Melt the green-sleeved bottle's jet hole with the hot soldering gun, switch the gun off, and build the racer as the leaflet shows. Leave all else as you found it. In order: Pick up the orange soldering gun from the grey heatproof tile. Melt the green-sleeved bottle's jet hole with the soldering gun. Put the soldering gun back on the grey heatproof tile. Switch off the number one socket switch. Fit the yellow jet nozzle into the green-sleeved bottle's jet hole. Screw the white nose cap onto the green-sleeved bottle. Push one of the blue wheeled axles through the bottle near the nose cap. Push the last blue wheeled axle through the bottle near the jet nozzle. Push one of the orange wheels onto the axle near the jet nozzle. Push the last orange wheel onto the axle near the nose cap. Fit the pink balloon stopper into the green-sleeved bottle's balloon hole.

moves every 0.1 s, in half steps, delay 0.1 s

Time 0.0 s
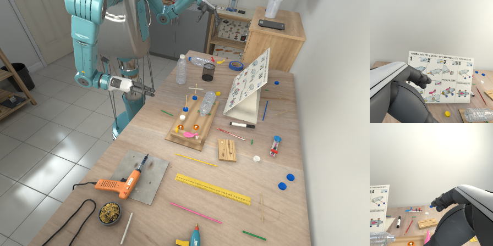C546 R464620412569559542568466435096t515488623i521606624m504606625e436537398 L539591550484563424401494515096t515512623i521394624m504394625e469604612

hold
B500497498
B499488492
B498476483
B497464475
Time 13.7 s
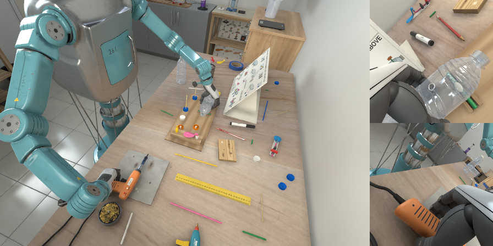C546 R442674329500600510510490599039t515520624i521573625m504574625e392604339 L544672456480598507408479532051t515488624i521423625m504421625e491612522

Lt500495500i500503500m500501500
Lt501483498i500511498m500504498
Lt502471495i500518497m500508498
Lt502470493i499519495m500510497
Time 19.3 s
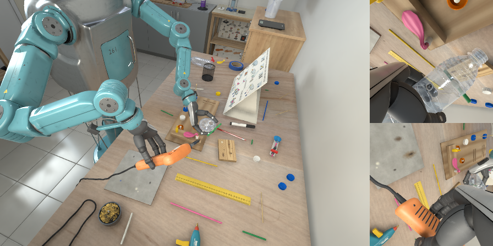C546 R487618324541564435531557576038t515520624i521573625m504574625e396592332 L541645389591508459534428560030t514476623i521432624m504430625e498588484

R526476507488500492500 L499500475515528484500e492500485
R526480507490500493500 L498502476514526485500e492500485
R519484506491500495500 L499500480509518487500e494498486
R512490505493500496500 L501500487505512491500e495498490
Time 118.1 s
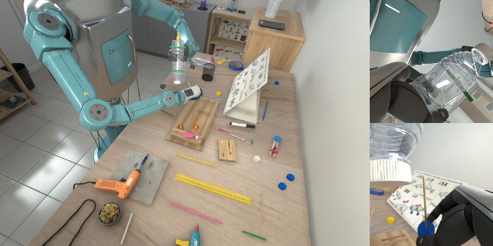C546 R525643438536572559581445518015t514524624i515565626m506544566e435610359 L500599446520472406598507519023t520473624i521434625m504437624e489590559

R522466485496496463500t501510498i502489497m500500498 L500504494
R522466488496496463500t501511498i502489497 L498504496
R519464491496496463500t501512498i502488497m500501498 L498504496
R518462492496496463500 L498504496
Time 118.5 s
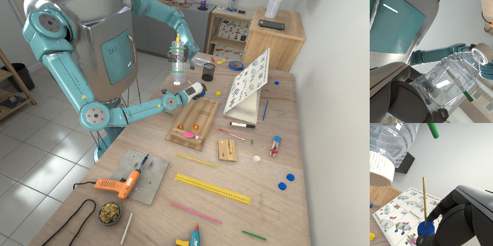C546 R530636436551564558566428522015t515524624i516564626m506544564e431614362 L500599445520472406598507519023t520473624i521434625m504437624e489591558

R518460495496498463500 L500504494
R518460495496498463500m500500499 L500504494
R518462495494496465500 L497502494
R520462496494496465500 L497502494
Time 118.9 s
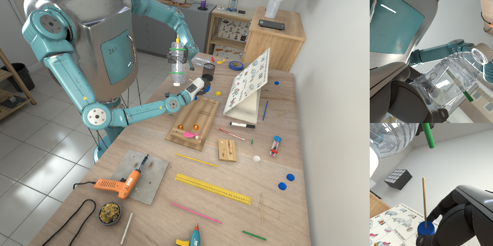C546 R535626434566548557541413527015t515524625i515564626m506545563e431618367 L499600444520472406598507519023t520473624i521434625m504437624e490591558

R520460496496496463500e513510533 L500504494500502500500
R518462495496496463500e516506533 L500504494
R518462495497496465500 L500502494
R515462495496498466500t501510498i501490497 L498502496
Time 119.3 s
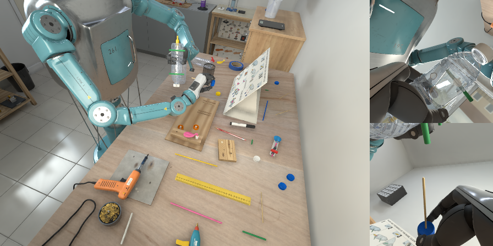C546 R539618433575531558515406531015t515524625i515564626m506545563e434619373 L499601443519472406598507518023t520473624i521434625m504437624e490592556

R500470497496498472500t501511498i501489497 L498504496
R483478498496498478500t501508498i501492498 L498504496
R474488498498498487500t501506499i501494499m500500501 L498502496
R473496500500500494500m500499503
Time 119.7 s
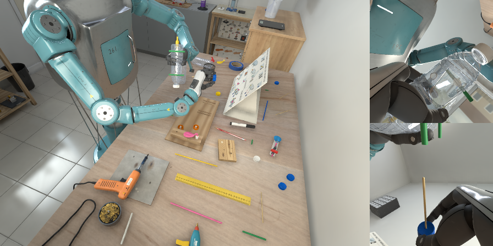C546 R538611432579518559497406534016t515524625i515564626m506545563e436619376 L499602442520472406598507518023t520473624i521434625m504437624e490593556

R483500501 L499500499
R494500500m500499503
hold
hold
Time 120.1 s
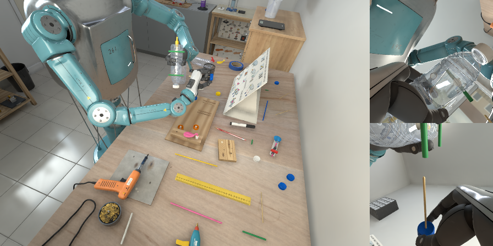C546 R535611432579517559495406534015t515524625i515565626m506544566e433621375 L499602442520472406598507518023t520473624i521434625m504437624e490593555

R494500500 L500500500
R492500500500498500500
R486500501
R483498501
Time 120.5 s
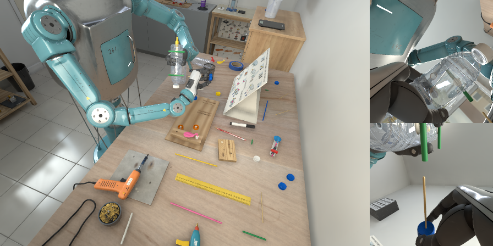C546 R534611432579517559495406534015t515524625i515565626m506544566e432621374 L499602442520472406598507518023t520473624i521434625m504437624e490593555

R482500502
R483500501
R486500501
R487500499
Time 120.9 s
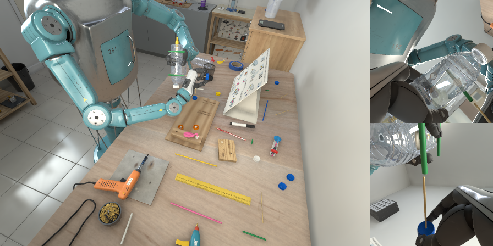C546 R530611433579517559495406534015t515524625i515565626m506544566e429622373 L499602442520472406598507518023t520473624i521434625m504437624e490593555

R487500502
R487500502
R492500500
R496502499
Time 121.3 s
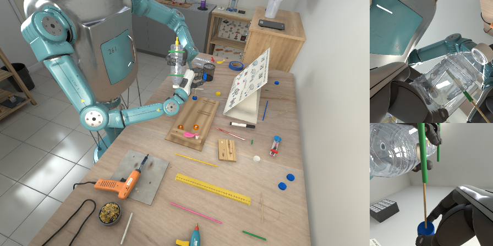C546 R528611433579517559495406533015t515524625i515565626m506544566e426623372 L499602442519472406598507518023t520473624i521434625m504437624e490593555

R497500500
hold
hold
hold
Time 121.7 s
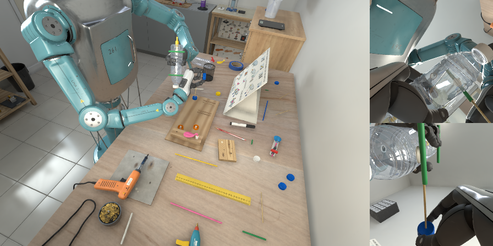C546 R527611433579517559495406533015t515524625i515565626m506544566e426623371 L499602442520472406598507518023t520473624i521434625m504437624e490593555

R492500500
R482500499
R467502500500500503500 Lt501489497i499508498
R458504502
